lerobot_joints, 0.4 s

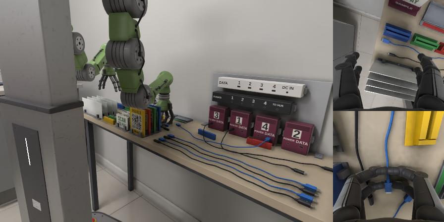R joints -8 -3 15 91 132 130 157, 446 -152 -3, -1 -1 -100, 96 -28 0, 0, tips 19 -6 129, 18 4 129, -18 13 130, -18 -15 130. L joints 17 43 -22 99 75 -165 150, 560 342 143, 2 1 -100, 1 -100 -1, 126, tips 18 74 147, 18 -74 147, -18 -74 147, -18 74 147. Torso joints 735. Base. Camera -489 -654 367, 86 45 -26, 47 -88 2
{"right_j1.pos": -7.7, "right_j2.pos": -2.7, "right_j3.pos": 14.7, "right_j4.pos": 90.9, "right_j5.pos": 132.4, "right_j6.pos": 129.7, "right_j7.pos": 157.0, "right_grip.pos": 0, "right_thumb_x.pos": 19.0, "right_thumb_y.pos": -6.0, "right_thumb_z.pos": 128.8, "right_index_x.pos": 18.4, "right_index_y.pos": 4.1, "right_index_z.pos": 128.9, "right_middle_x.pos": -18.4, "right_middle_y.pos": 13.3, "right_middle_z.pos": 129.6, "right_ring_x.pos": -18.4, "right_ring_y.pos": -14.7, "right_ring_z.pos": 130.1, "left_j1.pos": 16.7, "left_j2.pos": 43.3, "left_j3.pos": -22.1, "left_j4.pos": 98.7, "left_j5.pos": 75.5, "left_j6.pos": -165.4, "left_j7.pos": 149.6, "left_grip.pos": 100, "left_thumb_x.pos": 18.4, "left_thumb_y.pos": 74.0, "left_thumb_z.pos": 146.6, "left_index_x.pos": 18.4, "left_index_y.pos": -74.1, "left_index_z.pos": 146.5, "left_middle_x.pos": -18.4, "left_middle_y.pos": -74.1, "left_middle_z.pos": 146.5, "left_ring_x.pos": -18.4, "left_ring_y.pos": 74.1, "left_ring_z.pos": 146.5, "t1.pos": 734.7, "forward.pos": 0.0, "left.pos": 0.0, "turn_left.pos": 0.0}

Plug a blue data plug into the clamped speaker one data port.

{"right_j1.pos": -3.9, "right_j2.pos": -6.1, "right_j3.pos": 22.5, "right_j4.pos": 93.7, "right_j5.pos": 123.0, "right_j6.pos": 142.9, "right_j7.pos": 143.8, "right_grip.pos": 0, "right_thumb_x.pos": 18.4, "right_thumb_y.pos": 12.2, "right_thumb_z.pos": 114.7, "right_index_x.pos": 18.4, "right_index_y.pos": -23.3, "right_index_z.pos": 104.6, "right_middle_x.pos": -18.4, "right_middle_y.pos": -16.3, "right_middle_z.pos": 105.9, "right_ring_x.pos": -18.4, "right_ring_y.pos": 16.3, "right_ring_z.pos": 105.4, "left_j1.pos": 16.7, "left_j2.pos": 43.3, "left_j3.pos": -22.1, "left_j4.pos": 98.8, "left_j5.pos": 75.6, "left_j6.pos": -165.6, "left_j7.pos": 149.8, "left_grip.pos": 100, "left_thumb_x.pos": 18.4, "left_thumb_y.pos": 74.0, "left_thumb_z.pos": 146.6, "left_index_x.pos": 18.4, "left_index_y.pos": -74.1, "left_index_z.pos": 146.5, "left_middle_x.pos": -18.4, "left_middle_y.pos": -74.1, "left_middle_z.pos": 146.5, "left_ring_x.pos": -18.4, "left_ring_y.pos": 74.1, "left_ring_z.pos": 146.5, "t1.pos": 734.7, "forward.pos": 0.2, "left.pos": 0.0, "turn_left.pos": 0.0}
